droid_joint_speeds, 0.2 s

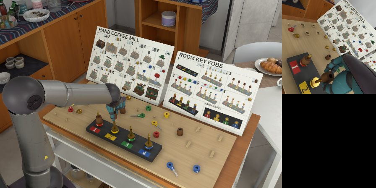R joints 7 4 12 117 38 34 -64, 462 116 961, 0 0 -100, 75 67 0, 22, tips 15 27 124, 24 65 126, 6 64 125, -10 43 56, -22 42 51. Torso joints 585. Base. Camera -104 -610 1783, 56 55 -61, 69 -72 -1

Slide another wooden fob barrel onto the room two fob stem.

[0.04, 0.06, 0.01, 0.09, 0.20, -0.09, -0.24, 0.93, 0.000, 0.000, 0.000, 0.000, 0.000, 0.000, 0.000, 0.000, 0.000, 0.000, 0.000, 0.000, 0.000, 0.000, 0.000, 0.000, 0.000, 0.000, 0.00]
